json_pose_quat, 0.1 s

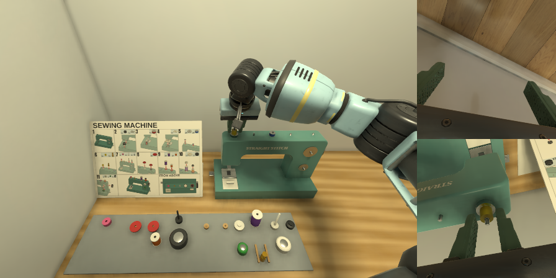R 629 -244 1048, 33 -8 -94, 25 97 0, 27. L 46 355 372, 3 12 -99, -100 1 -3, 110. Base. Head -15 38. Camera 160 -23 1396, 76 -21 -61, -26 -96 0
{"right": {"position": [0.629, -0.244, 1.048], "rotation": [0.171, 0.122, 0.977, -0.021], "gripper": 0.027}, "left": {"position": [0.046, 0.355, 0.372], "rotation": [0.051, -0.704, 0.708, 0.031], "gripper": 0.110}, "base": [0.000, 0.000, 0.000], "head": [-0.267, 0.656]}

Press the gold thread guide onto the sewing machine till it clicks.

{"right": {"position": [0.619, -0.245, 1.059], "rotation": [0.169, 0.122, 0.978, -0.020]}}
